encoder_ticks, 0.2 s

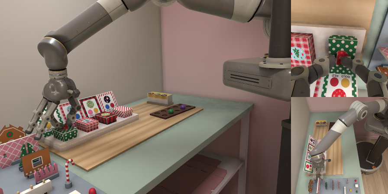R joints -67 66 2 54 -29 66 -66, 375 684 90, 15 3 -99, -52 86 -5, 9, tips 0 -19 175, 30 114 165, 0 13 176, -30 115 165. Torso joints 793. Base. Camera -497 637 371, 93 -29 -24, -31 -95 -5
1285,2794,2068,2662,1723,2800,1297,9,0,-19,175,30,114,165,0,13,176,-30,115,165,793,0,0,2048

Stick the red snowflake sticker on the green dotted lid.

1282,2796,2068,2659,1722,2802,1298,8,0,-19,176,30,106,170,0,14,177,-30,113,167,793,0,0,2048
